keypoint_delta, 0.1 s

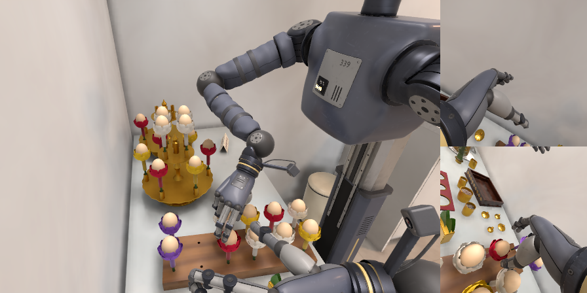R 41 499 420, -20 96 -18, -46 -25 -85, 78, tips 15 0 124, 24 93 125, 7 93 125, -10 40 66, -21 39 59. L 23 284 197, -74 16 65, 67 10 74, 96, tips 15 12 123, 21 -106 124, 4 -106 125, -13 -107 122, -28 -104 102. Base. Camera 691, 2 53 85, 100 -3 0

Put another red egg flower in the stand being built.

R500520501494499490502502507t500505500i500495500m500495500r500500500l500500500 L500500500 B500500500
